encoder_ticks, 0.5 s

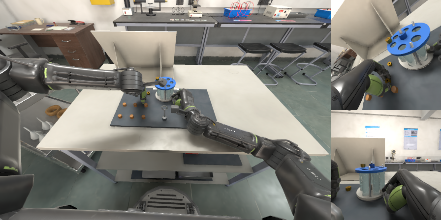R joints 49 34 -71 115 -19 -61 115, 547 -19 876, 62 54 -57, 78 -32 54, 0, tips 21 44 81, 17 50 125, 6 43 74, -10 41 66, -22 39 60. L joints 106 35 -110 112 56 -76 96, 517 133 879, 8 2 -100, -98 -20 -9, 9, tips 15 -35 124, 24 -58 125, 6 -60 125, -10 -41 61, -21 -40 55. Torso joints 306. Base. Head 2 48. Camera 94 5 1274, 67 3 -74, 4 -100 0
2607,2430,1237,3359,1828,1350,3357,0,21,44,81,17,50,125,6,43,74,-10,41,66,-22,39,60,3259,2452,794,3328,2681,1181,3142,9,15,-35,124,24,-58,125,6,-60,125,-10,-41,61,-21,-40,55,306,0,0,2048,2075,2594

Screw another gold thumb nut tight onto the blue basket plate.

2605,2427,1235,3351,1830,1354,3358,0,21,45,80,16,53,125,6,43,74,-10,40,66,-22,39,61,3326,2453,826,3311,2768,1159,3085,0,17,-48,120,23,-52,123,6,-54,122,-10,-42,57,-21,-41,52,306,0,0,2048,2074,2594
